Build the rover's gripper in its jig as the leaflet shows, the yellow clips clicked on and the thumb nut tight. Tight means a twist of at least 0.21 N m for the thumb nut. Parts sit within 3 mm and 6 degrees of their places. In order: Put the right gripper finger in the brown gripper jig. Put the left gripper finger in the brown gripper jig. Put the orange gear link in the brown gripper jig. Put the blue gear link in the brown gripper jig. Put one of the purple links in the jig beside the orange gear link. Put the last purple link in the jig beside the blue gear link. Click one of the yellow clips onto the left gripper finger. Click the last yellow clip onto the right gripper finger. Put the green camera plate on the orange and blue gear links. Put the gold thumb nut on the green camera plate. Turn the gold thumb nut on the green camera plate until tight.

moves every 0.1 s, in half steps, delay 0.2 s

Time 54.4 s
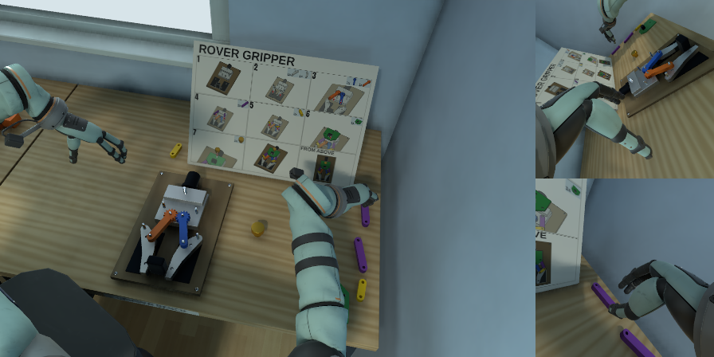C551 R557676374522593531594472517029t512518605i518560605m503560605e523646281 L418660387500600500400500492081t513510603i518411604m503410605e332652380

R515502506507524505500
hold
R500496497500502500500
hold
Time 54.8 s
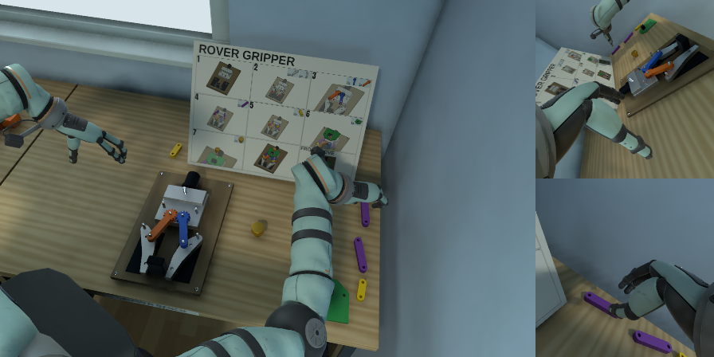C551 R563678377524592530597480485029t512518605i518560605m503560605e517646293 L418660387500600500400500492081t513510603i518411604m503410605e332652380

R499498498
R506508508498498507500
R515522521494494518500
R519534526492492525500
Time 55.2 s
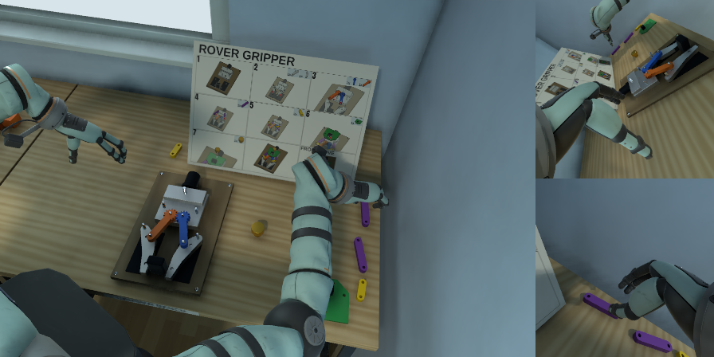C551 R563678377524592530597480484029t512518605i518560605m503560605e517645294 L418660387500600500400500492081t513510603i518411604m503410605e332652380

R518540524493492526500
R512534514496494519500
R504528502499498508500
R500518497
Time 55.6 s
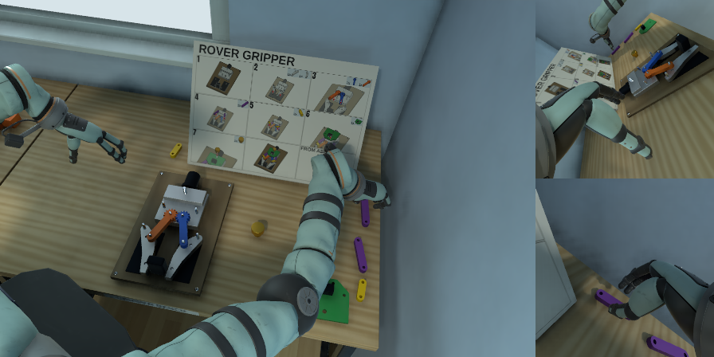C551 R566686383506596526599496489029t512518605i518560605m503560605e513639303 L418660387500600500400500492081t513510603i518411604m503410605e332652380

hold
R499498496
hold
Rt500502500
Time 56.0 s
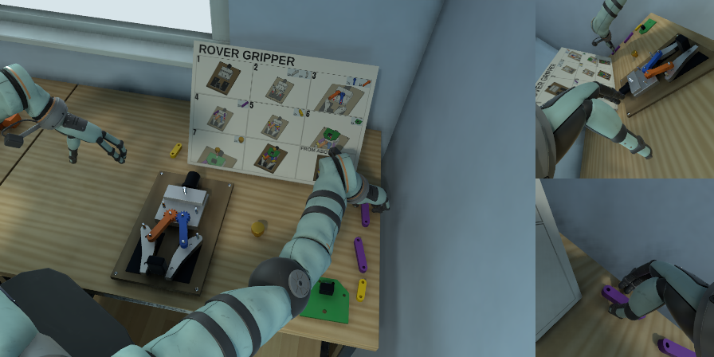C551 R567691383503597525600500490029t512518605i518560605m503560605e511637307 L418660387500600500400500492081t513510603i518411604m503410605e332652380

Rt500506500i500494500m500494500
Rt500506500i500490500m500489500
Rt500506500i500495500
Rt500505500i500494500m500495500
Rt500505500m500498500
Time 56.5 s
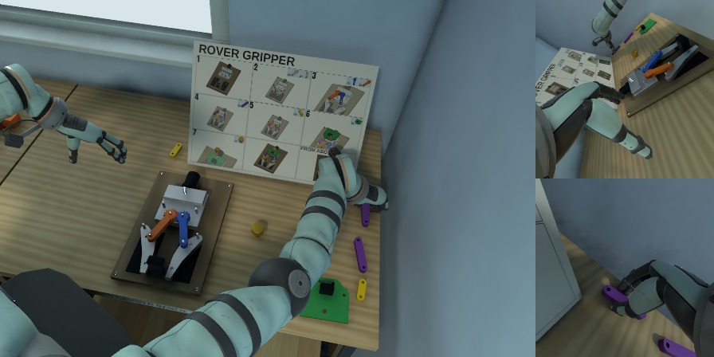C551 R567691383503597525600500490018t513523605i518553606m503553605e511637307 L418660387500600500400500492081t513510603i518411604m503410605e332652380

Rt500503499i499497499m500498499
Rt501509497i499494498m500496498
Rt501515494i499491496m501494497
hold
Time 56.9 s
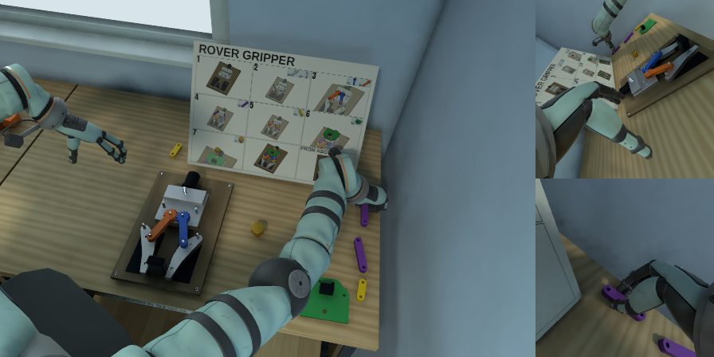C551 R567691383503597525600500490013t513525605i518551605m503551605e511637307 L418660387500600500400500492081t513510603i518411604m503410605e332652380

Rt501516495i500490497m500493498
R497484497t501515495i500490497
R497464497500498500500
R485448494498488494500
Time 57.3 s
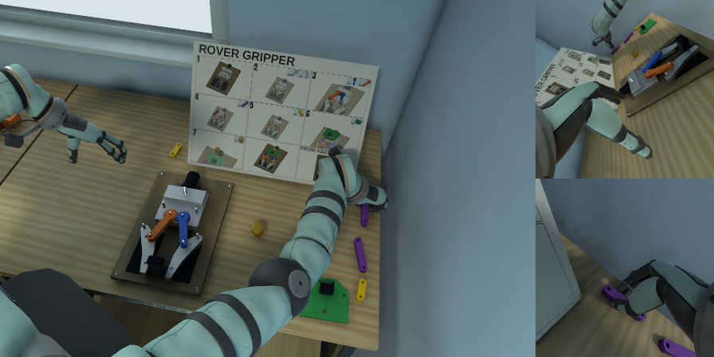C551 R567691384503597525600500490011t513527604i518551605m503550605e511637307 L418660387500600500400500492081t513510603i518411604m503410605e332652380

R463442490498474486500
R433448486499460474500e535536426
R406458482500450463500
R391472479502442462500
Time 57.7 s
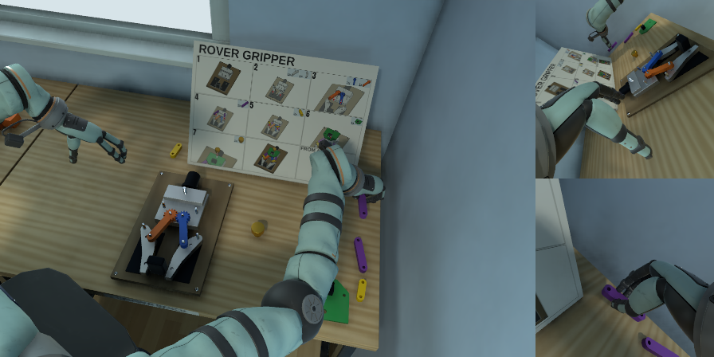C551 R562680383507596525600492504011t513527604i518550605m503550606e516640299 L418660387500600500400500492081t513510603i518411604m503410605e331652380

R385480479500436469500
R385486482495434475500e523500444
R388490482490432482500e526484457
R391492482487430485500e526476465
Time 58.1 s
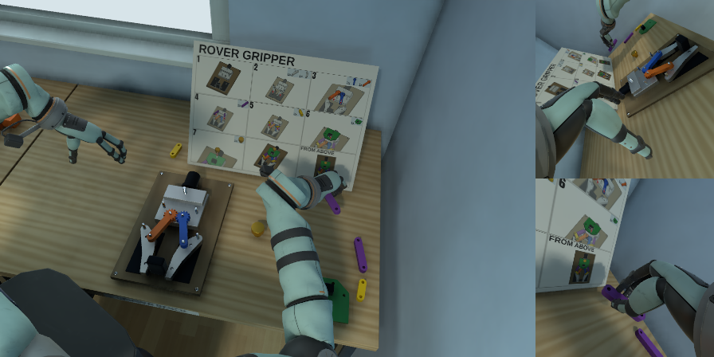C551 R538674379520593532582466546011t513527604i518550605m503550606e522647282 L418660387500600500400500492081t513510603i518411604m503410605e332652380

R391492482487430485500e523470475
R392492484490430485500e521466485
R394490482490430485500
R395490481490430485500
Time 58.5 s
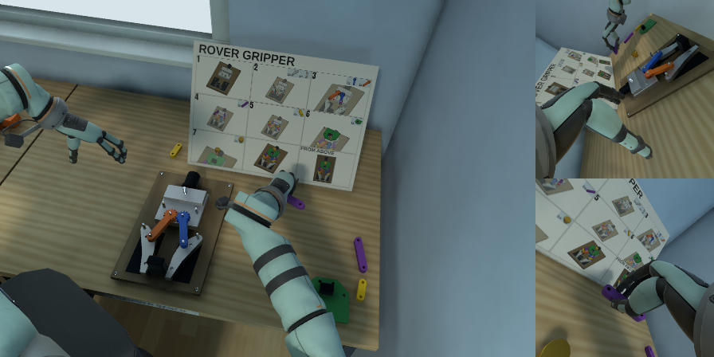C551 R514672376516593533543463582011t513527604i518550605m503550606e527643274 L418660387500600500400500492081t513510603i518411604m503410605e332652380

R394490482491428486500
R392490484493428488500
R392490484494430487500
R392490484488430489500
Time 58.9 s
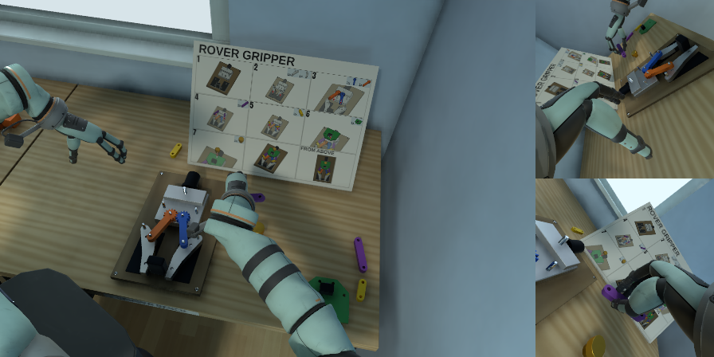C551 R490671372510594534490467594011t513527604i518550605m503550606e530636274 L418660387500600500400500492081t513510603i518411604m503410605e332652380

R395492484479432494500e497416574
R403494488467438501500e484400589
R414494491454448507500e466406596
R424496496451454510500e452440592
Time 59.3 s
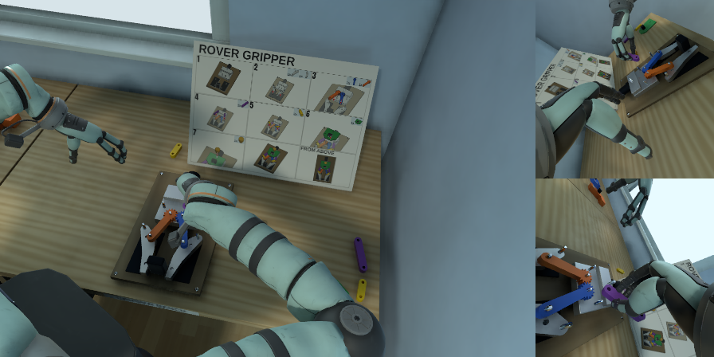C551 R467670369501597525443480580011t513527604i518550605m503550606e531623285 L418660387500600500400500492081t513510603i518411604m503410605e332652380

R426500497453458513500
R435508494462464514500
R448516494475470511500
R469522495488480507500
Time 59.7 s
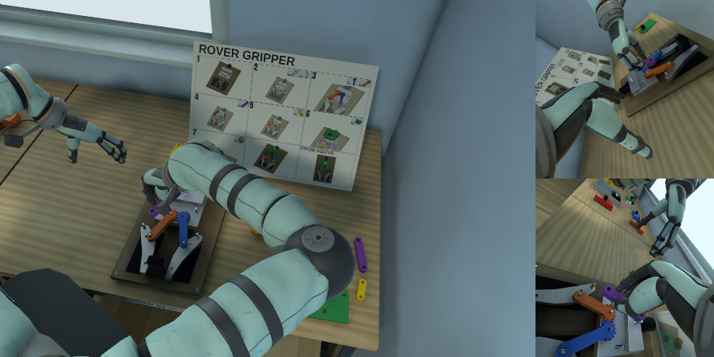C551 R450671367491599489420499560011t513527604i518550605m503550606e522611304 L418660387500600500400500492081t513510603i518411604m503410605e332652380

R488526495495492504500t500515495m501493496
R497520497
hold
hold
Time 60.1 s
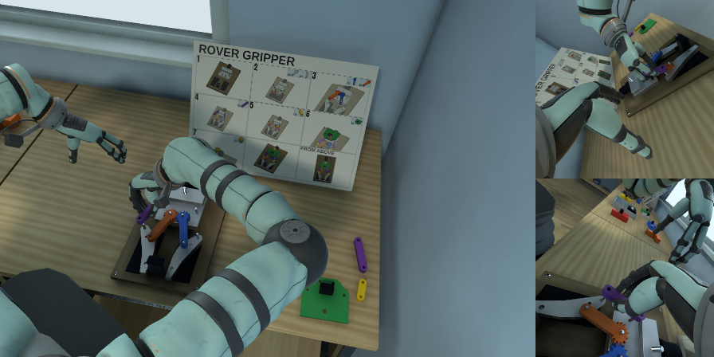C551 R444676366488597479413500549011t513527604i518550605m503550605e515618310 L418660387500600500400500492081t513510603i518411604m503410605e332652380

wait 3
R502496496
hold
hold
R500498497501498502500
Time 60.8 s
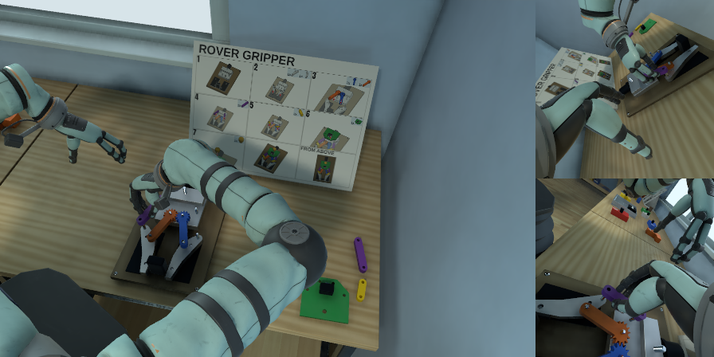C551 R444677366488597479413500549011t513527604i518550605m503550605e515619310 L418660387500600500400500492081t513510603i518411604m503410605e332652380

R502500499503498503500
R503502500507498505500
R502502499505498503500
R502504496501498502500
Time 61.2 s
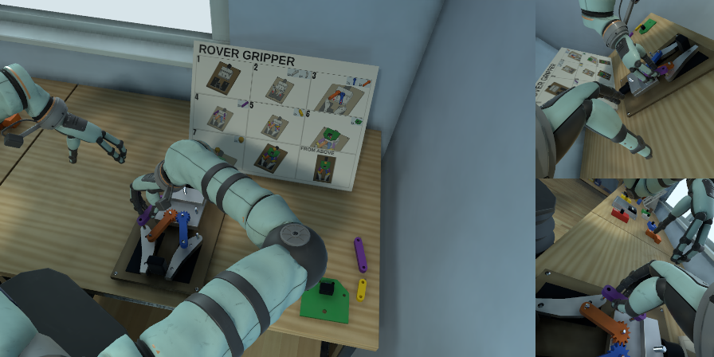C551 R444677366487597480413499549011t513527604i518550605m503550605e515620310 L418660387500600500400500492081t513510603i518411604m503410605e332652380

R500506497
R500508497
R500510497
R500514497
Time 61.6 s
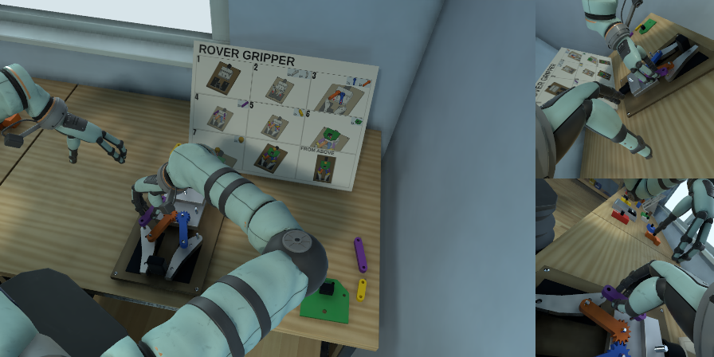C551 R445679367486597482412496547011t513527604i518550605m503550605e515622309 L418660387500600500400500492081t513510603i518411604m503410605e332652380

R500516497
R500514497
R500506497
hold
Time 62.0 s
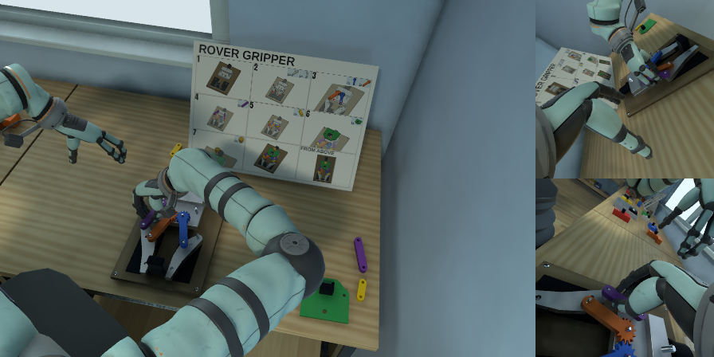C551 R444682367486597481412496547011t513527604i518550605m503550605e515624309 L418660387500600500400500492081t513510603i518411604m503410605e332652380

hold
R500498497t500508498i499495498m500496499
Rt501500500i500499500m500499500
Rt500499500i500501500m500501500
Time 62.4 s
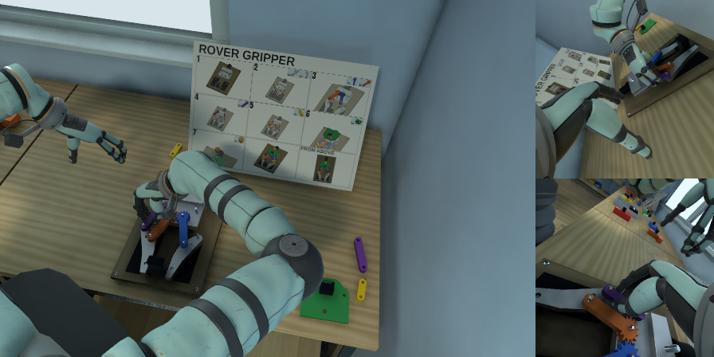C551 R444683367486597482412496547011t513527604i518550605m503550605e515625309 L418660387500600500400500492081t513510603i518411604m503410605e332652380

R500492497t500499500i500502500m500502500
R502476496t500499500i500502500m500503500
R502456496t500499500i500502500
R509444495503508497500
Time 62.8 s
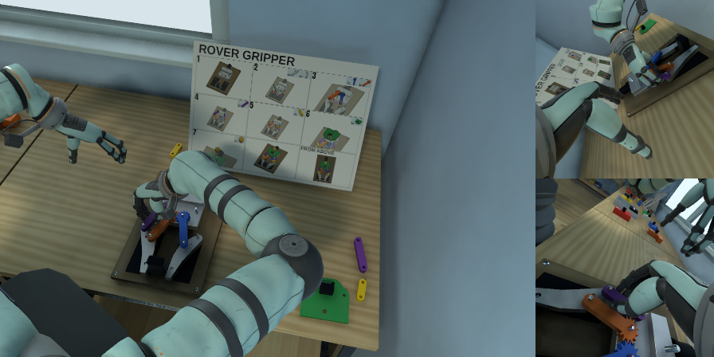C551 R444683367486597482412496547015t513524604i518552605m503551605e515625309 L418660387500600500400500492081t513510603i518411604m503410605e332652380

R520444493506516495500i500502500m500502500e526446484
R545460488519528489500
R567480483532540486500
R577490480542546488500e557480415
